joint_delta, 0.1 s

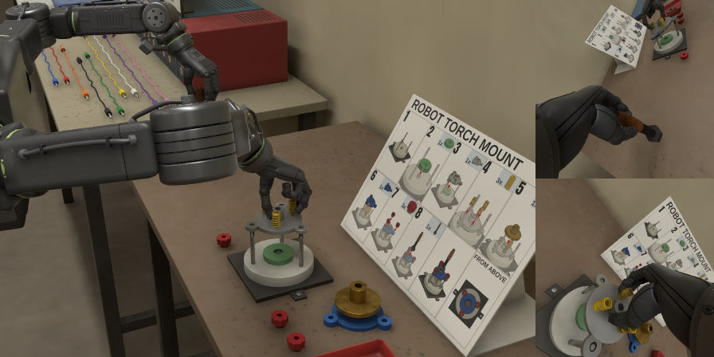R joints 103 28 -114 109 55 -65 81, 537 -58 127, 3 -11 -99, 98 19 1, 37, tips 13 11 105, 21 60 105, 5 62 105, -8 35 47, -18 35 43. L joints 101 87 -97 110 104 -58 -21, 463 360 190, 0 0 -100, -76 65 0, 15, tips 13 -24 104, 18 -53 106, 4 -50 105, -10 -45 102, -23 -46 92. Torso joints 705. Base. Camera 260 -1041 715, 22 86 -46, 97 -25 -2

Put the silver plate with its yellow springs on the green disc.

R496500498501494501503485t501518497i498492498m500491498r500500500l500500500 L501500501500500499501485t502486496i499513495m499502499r500500500l500500500 B500500500
